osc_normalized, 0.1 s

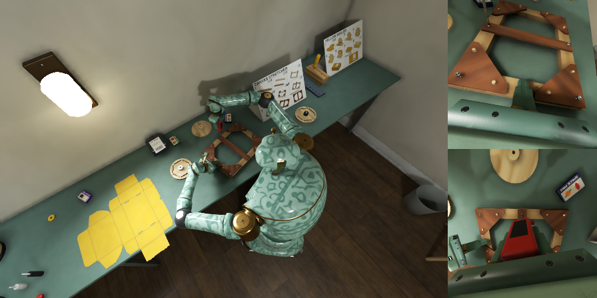R 608 -185 961, 0 -1 -100, 13 -99 1, 42. L 508 -12 813, -8 -75 -66, -99 12 -1, 0. Base. Camera 20 371 1999, 37 -36 -86, -79 -61 -9

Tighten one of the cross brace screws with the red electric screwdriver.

[0.000, 0.000, 0.000, 0.000, 0.000, 0.000, 0.42, -0.003, 0.002, 0.000, 0.000, 0.000, 0.000, 1.00, 0.000, 0.000, 0.000]
